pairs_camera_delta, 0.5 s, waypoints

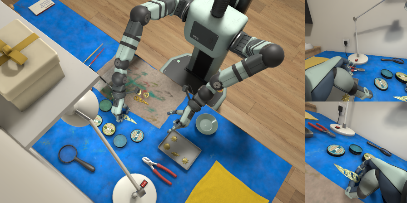R -134 77 1379, 32 59 74, -51 77 -39, 15, tips 15 18 90, 15 55 91, 5 37 63, -8 34 55. L 73 91 1233, -81 27 52, 3 -86 51, 52, tips 13 5 104, 12 -83 105, 5 -37 62, -8 -34 55. Camera 1291, 6 -41 -91

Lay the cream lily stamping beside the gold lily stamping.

R: position x=+0 y=+1 z=+1 rotation rx=-0.5 ry=-0.3 rz=-0.7 grip=-15 thumb thumb_x=+0 thumb_y=+5 thumb_z=+0 index index_x=+1 index_y=-6 index_z=-1 middle middle_x=+0 middle_y=+0 middle_z=-2 ring ring_x=+0 ring_y=+0 ring_z=+0 | L: position x=-1 y=+1 z=+0 grip=+1 thumb thumb_x=+0 thumb_y=+0 thumb_z=+0 index index_x=+0 index_y=-1 index_z=+0 middle middle_x=+0 middle_y=+0 middle_z=+1 ring ring_x=+0 ring_y=+0 ring_z=-1
